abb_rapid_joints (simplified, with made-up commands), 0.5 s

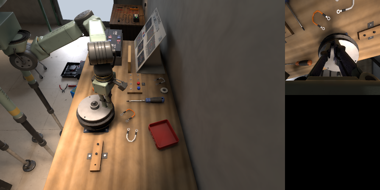R joints -10 113 82 92 66 97 -56, 619 -327 120, 0 0 -100, -48 -88 0, 8. Torso joints 594. Camera 649 -766 636, 18 66 -73, 98 -19 7
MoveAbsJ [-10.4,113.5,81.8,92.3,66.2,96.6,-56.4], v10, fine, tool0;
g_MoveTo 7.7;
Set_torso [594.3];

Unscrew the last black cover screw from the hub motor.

MoveAbsJ [-9.2,113.8,82.6,91.1,66.0,96.5,-124.9], v20, fine, tool0;
g_MoveTo 5.3;
